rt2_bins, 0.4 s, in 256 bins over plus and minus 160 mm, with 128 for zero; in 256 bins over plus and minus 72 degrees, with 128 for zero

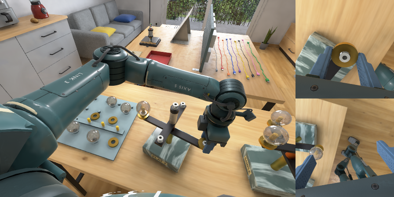R 330 -441 371, -1 -1 -100, -78 -62 1, 110. L 421 -11 150, -1 0 -100, -96 -29 1, 44. Base. Head 28 42. Camera 103 39 580, 66 35 -67, 47 -88 0

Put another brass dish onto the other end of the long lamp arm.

0 128 128 128 128 128 128 0 128 128 125 128 128 128 170 128 128 128 128 128
